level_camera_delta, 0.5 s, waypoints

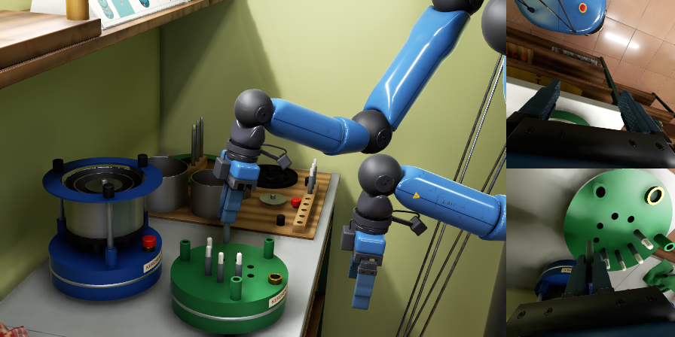R -25 551 1162, -19 98 -7, 37 1 -93, 12. L 225 619 1021, -6 100 0, -8 0 -100, 94. Base. Camera 719, 2 36 93, 100 -5 0

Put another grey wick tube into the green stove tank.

R491521483499499501488 L500500500
